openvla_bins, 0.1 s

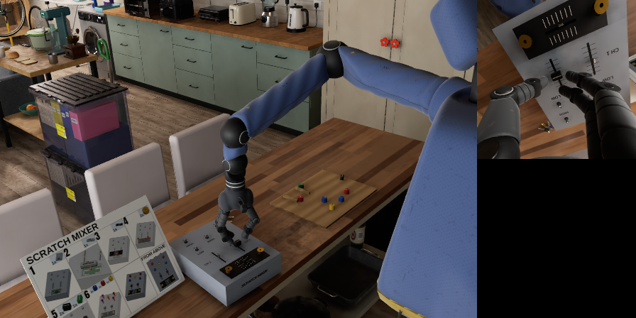R -5 245 1669, 2 90 44, -96 13 -23, 25, tips 0 -27 176, 15 26 178, -15 15 176. Base. Camera 1087, -5 -89 -45

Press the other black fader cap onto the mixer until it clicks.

128 119 125 124 125 135 42 128 128 128 128 128 128 128 128 128 128 128 128
